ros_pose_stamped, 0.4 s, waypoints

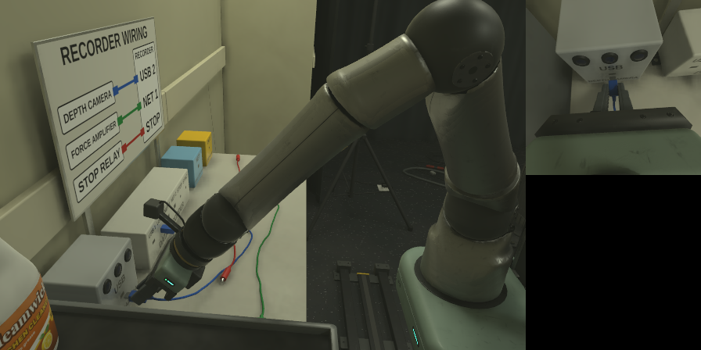R 617 148 61, 68 -1 -73, 0 -100 1, 16. Base. Camera 367 643 537, 9 -90 -44, -99 -10 2
pose: {position: {x: 0.6167, y: 0.1477, z: 0.0611}, orientation: {x: 0.931, y: 0.002, z: 0.365, w: 0.004}}
gripper: {position: 0.0158}
base: {forward: 0.0000, left: 0.0000, turn_left: 0.000}

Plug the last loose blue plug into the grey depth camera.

pose: {position: {x: 0.6285, y: 0.1476, z: 0.0607}, orientation: {x: 0.933, y: 0.004, z: 0.360, w: 0.000}}
gripper: {position: 0.0000}
base: {forward: 0.0001, left: -0.0003, turn_left: 0.000}
